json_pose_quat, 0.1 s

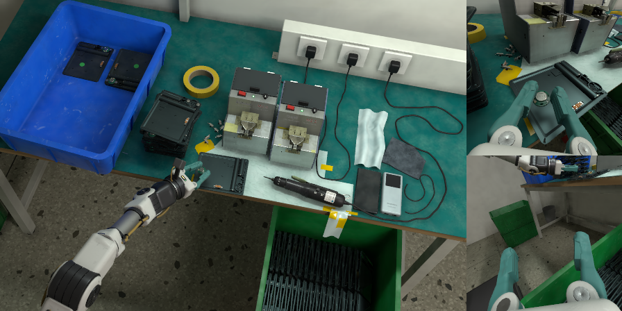R 344 -363 -16, 52 85 -7, 85 -52 4, 72. L 725 -56 44, 80 -53 -27, -59 -79 -17, 17. Camera -16 -225 1328, 53 6 -84, 19 -98 5
{"right": {"position": [0.344, -0.363, -0.016], "rotation": [0.320, -0.630, -0.371, -0.602], "gripper": 0.072}, "left": {"position": [0.725, -0.056, 0.044], "rotation": [0.123, 0.739, -0.298, 0.592], "gripper": 0.017}}

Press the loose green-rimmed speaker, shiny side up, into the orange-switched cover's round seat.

{"right": {"position": [0.343, -0.363, -0.016]}, "left": {"position": [0.726, -0.109, 0.043], "rotation": [0.104, 0.748, -0.275, 0.595], "gripper": 0.013}}
